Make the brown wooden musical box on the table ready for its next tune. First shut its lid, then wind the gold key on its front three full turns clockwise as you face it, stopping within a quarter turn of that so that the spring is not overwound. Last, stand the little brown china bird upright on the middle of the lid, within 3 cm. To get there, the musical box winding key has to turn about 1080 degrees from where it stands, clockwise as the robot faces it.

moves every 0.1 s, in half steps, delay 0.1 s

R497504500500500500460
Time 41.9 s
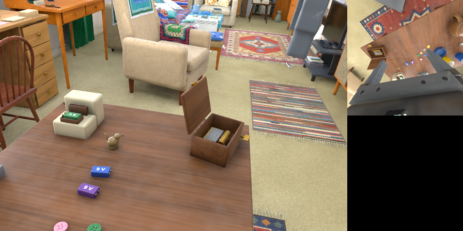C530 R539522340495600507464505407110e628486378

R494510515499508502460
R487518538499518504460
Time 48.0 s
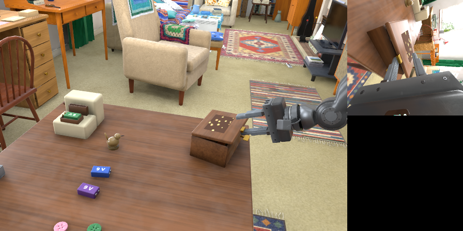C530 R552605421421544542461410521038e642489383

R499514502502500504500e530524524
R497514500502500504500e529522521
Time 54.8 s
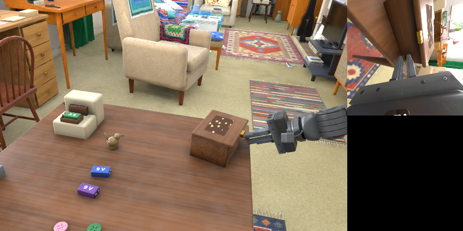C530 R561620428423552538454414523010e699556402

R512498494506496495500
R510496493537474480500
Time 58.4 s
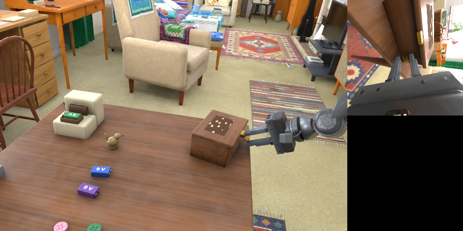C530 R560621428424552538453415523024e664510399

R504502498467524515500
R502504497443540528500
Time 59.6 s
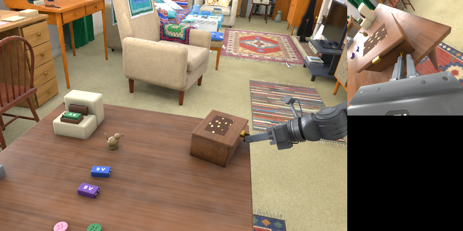C530 R561621428425553539562539568010e692541403

R499504502415562545508e514502495
R500506503413562545500e512498494
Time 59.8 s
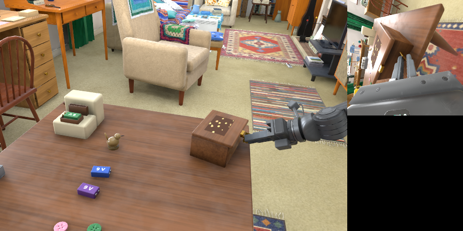C530 R561621427424553539565567535011e692541403

R500506503413562545500e512498494
R500506503411562544500e512502494
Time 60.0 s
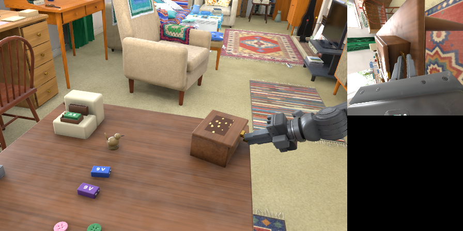C530 R561621427424553538556583496011e692541403

R502512504409562543500e509498494
R500510503412562543500e511502495
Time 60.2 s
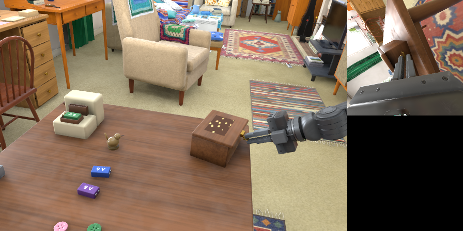C530 R561620427424553538536583458010e693542403

R499510502412562543500e511502495
R498510499411562544500e505498496
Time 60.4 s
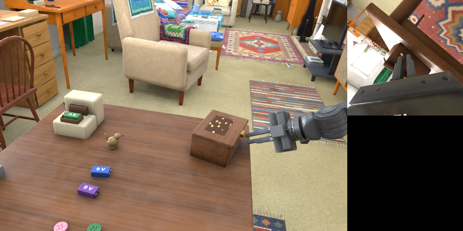C530 R561620428424553538510567427010e693542402

R496508499411562544500e504492495
R496506499413560545500e508498496
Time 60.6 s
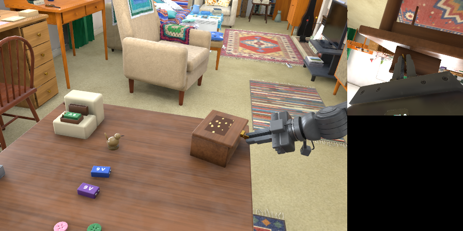C530 R561621428424553538482539410009e694543402

R497504500413560545500e512504494
R498504499413562545500e512502494
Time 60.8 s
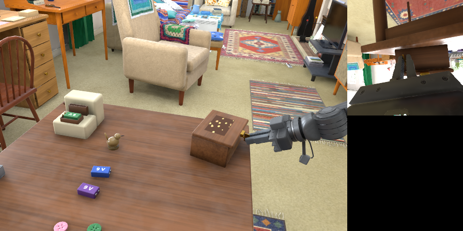C530 R561621428424553538458504410009e693542403

R497502498413562545500e509498494
R496504499413560545500e516516495
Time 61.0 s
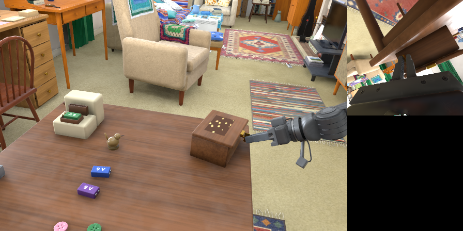C530 R561621428424553538441467426009e694543402

R497504500411560544500e536556491
R500506503411562544500e548584488
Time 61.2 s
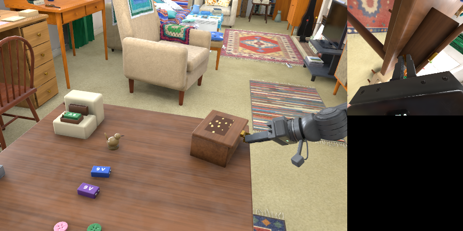C530 R561621427424552538436437456009e694544403

R502506504418560542500e535562489
R502506504450538525500e519524491
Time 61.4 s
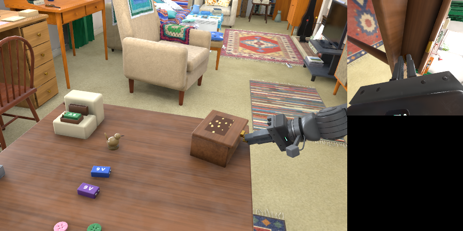C530 R561621427423552537442419495010e698553402

R499508504481514509500
hold
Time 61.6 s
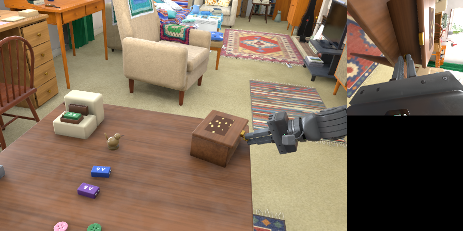C530 R561620427423552538453414521010e700556402

hold
R508504499500500497514
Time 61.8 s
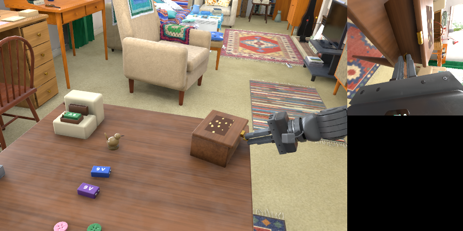C530 R561620427423551538454414523010e700557401

R516498495505496494500
R515496493538474478500
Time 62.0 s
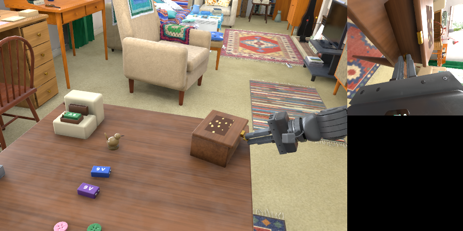C530 R562620427423552538454414523009e701557401

R506496495571452463500
R501500498585442455500e465396497
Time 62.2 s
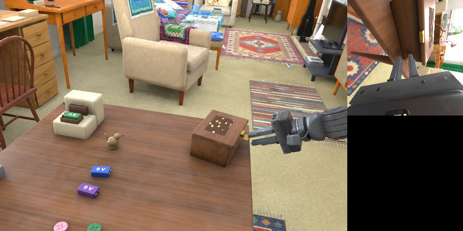C530 R564619426424552538447416510022e701551400

R497502500586438453500e456398495
R496502502588438453500e456410493
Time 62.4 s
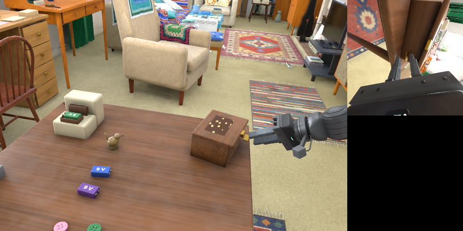C530 R564619426424552538436428472024e696540401

R497502500587440455500e454420492
R497502500587440455500e452424488
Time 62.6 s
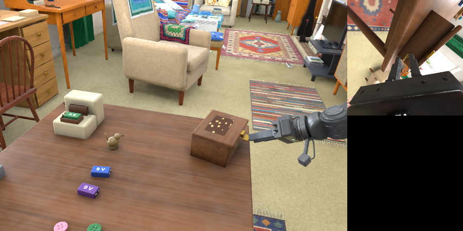C530 R564619426424553538437455436024e690530400

R497504500587440455500e448430487
R496504499586440453500
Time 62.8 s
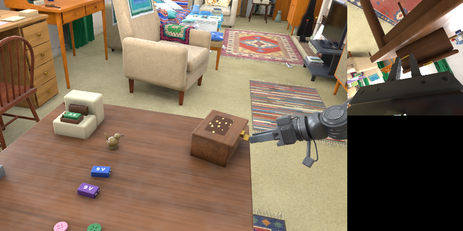C530 R564619426424553538450490414024e684522400

R496502499586440453500
R497502500587440455500
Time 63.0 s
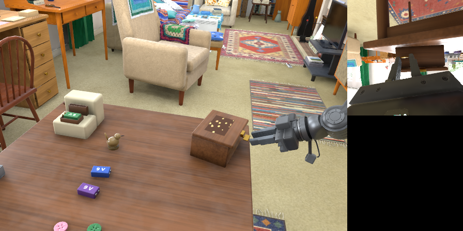C530 R564619426424553538472526408024e676514398

R497504500587440455500e478474489
R496504499586440453500e502494497
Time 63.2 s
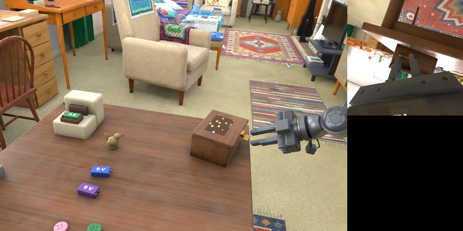C530 R565619426424553538500558419024e668508396

R497504500586440453500e516504499
R497502500588440453500e514502498
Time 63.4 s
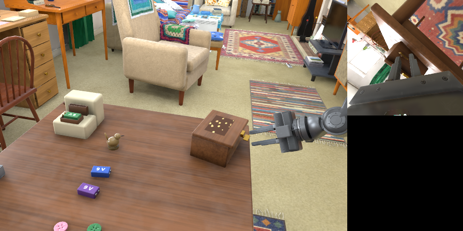C530 R564619426425553538527578444024e667507396

R497504500588440453500e516504499
R497504500587438455500e517506500
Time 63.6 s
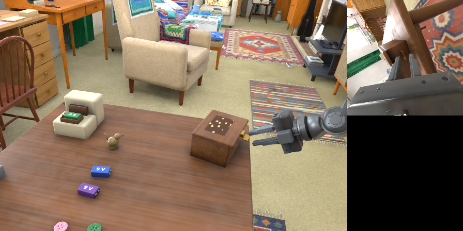C530 R564619426425553539550585481024e667507396

R497504500586438453500e517506500
R497502500588440453500e511502498
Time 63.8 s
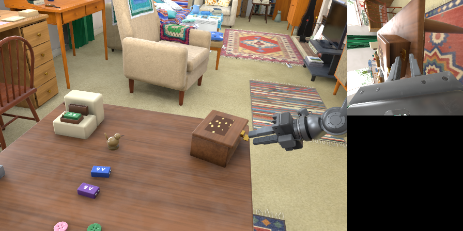C530 R564619426424553539563575521024e667507396

R496502499588440453500e516504499
R497504500587440455500e516504499
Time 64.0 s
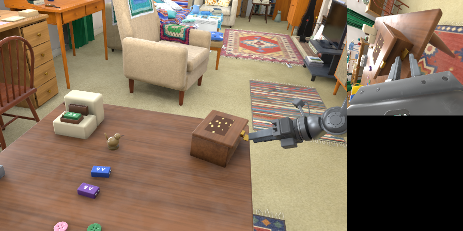C530 R564619426425553539565551557024e666507396

R497504500587440455500e517506500
R497504500588438453500e516504499
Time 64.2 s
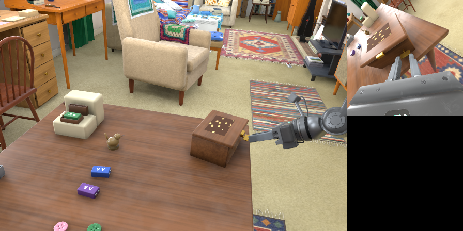C530 R564619426424553539555518582024e667507396

R497504500588438453500e514502498
R497502500588440453500e516502499
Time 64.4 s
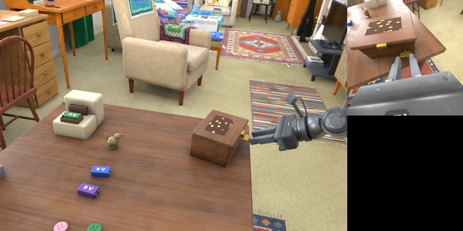C530 R564619426424552539534481592024e667507396

R496502499587440455500e517506500
R494506501587440455500e516508502
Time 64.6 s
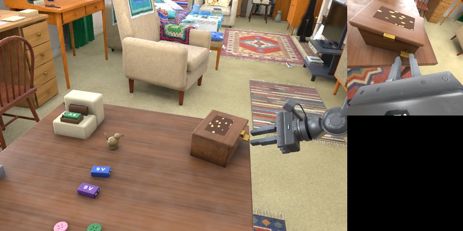C530 R564619426424552539507447585024e667507396

R493508503585442455500e508506503
R485512507567454465500e503510507
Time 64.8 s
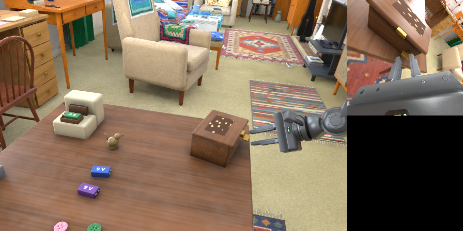C530 R564619426424552538479424562024e667507396

R479514509544470477500e502518511
R485514507521486488500e509516509
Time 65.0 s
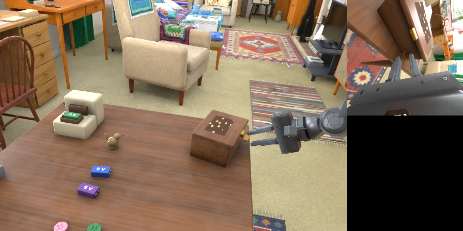C530 R563620427424552538459415534024e665508397

hold
R497504500
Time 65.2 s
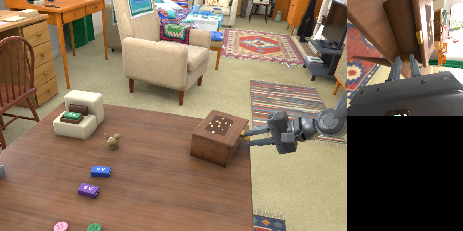C530 R561621428424552538453415524024e664509398

R497502500500500500500
R497502500499502502486
R497504500485510507500
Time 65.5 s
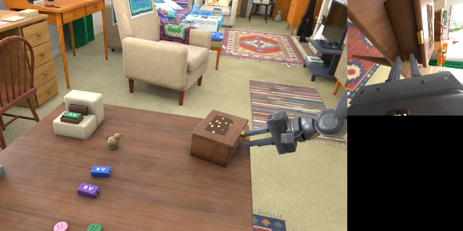C530 R561621428424552538453415523024e664509398

R497504500468522516500
R497504500444538529500
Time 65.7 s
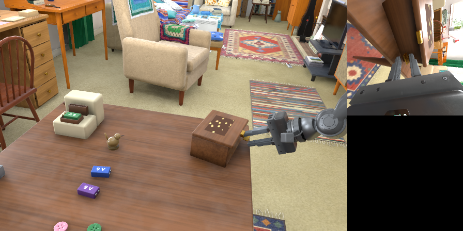C530 R561621428424552538456415528024e665510399

R500504500423552538500
R500506500413560545500
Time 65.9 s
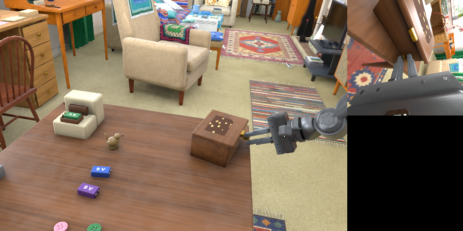C530 R561621428424552539469419549011e670514400

R500508500410562546500e585582509
R498508499411562544500e580584506
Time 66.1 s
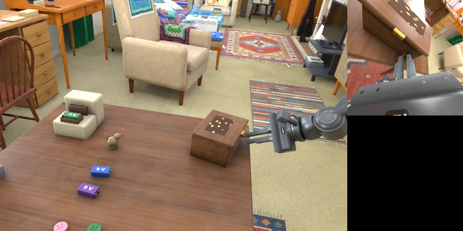C530 R561621428424552539496436577010e677521401

R498506499413560545500e573584501
R498506499413560545500
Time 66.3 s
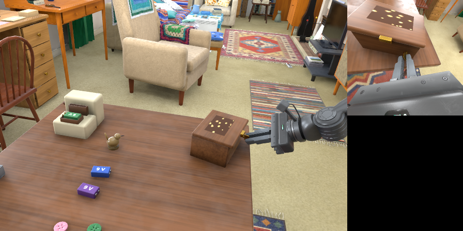C530 R561621428425553539524467591009e685529402

R498504499413560545500e545554496
R498502499413562545500e526528494
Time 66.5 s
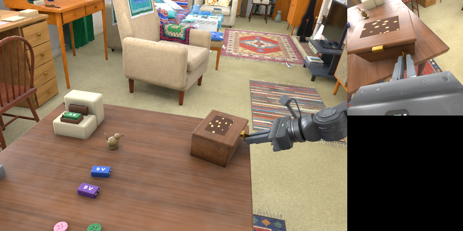C530 R561621428425553539548503588009e690538403

R498504499413562545500e516508495
R497504500413560545500e509496494
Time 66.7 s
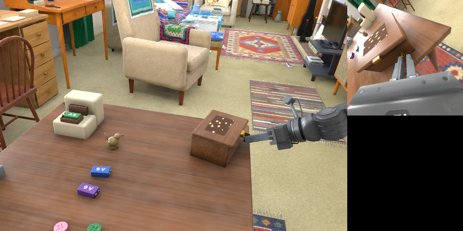C530 R561621428425553539563538568010e692541403

R498504503413560545500e512500494
R499506504413562545500e514502495
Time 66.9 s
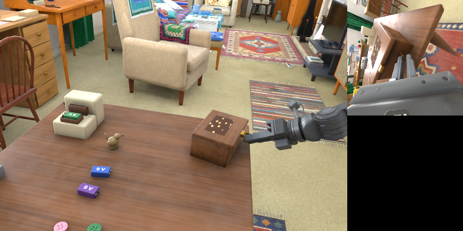C530 R561621427425553538565567536010e692541403

R500506503413564545500e514504495
R500506503413564545500e514504495
